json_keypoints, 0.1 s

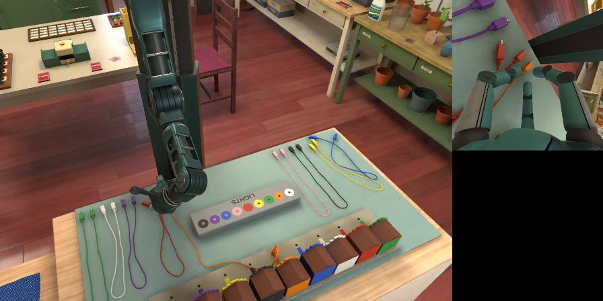R 381 40 897, -67 -30 -68, -66 65 37, 24, tips 0 -21 153, 17 10 152, -18 10 152. Base. Camera 1017 252 1708, -72 -1 -70, -2 100 0
{"arm": {"points": [460.8, 75.3, 978.5, 395.2, 25.3, 888.6, 365.9, 54.0, 904.8], "thumb": [0.0, -20.6, 152.5], "index": [16.9, 9.8, 152.3], "middle": [-18.1, 10.4, 152.4]}, "base": [0.0, 0.0, 0.000]}

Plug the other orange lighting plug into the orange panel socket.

{"arm": {"points": [461.2, 75.3, 978.6, 395.5, 25.4, 888.7, 366.6, 53.8, 904.7], "thumb": [0.0, -20.8, 152.5], "index": [16.8, 9.4, 152.0], "middle": [-18.2, 9.9, 152.4]}, "base": [0.1, 0.0, 0.000]}
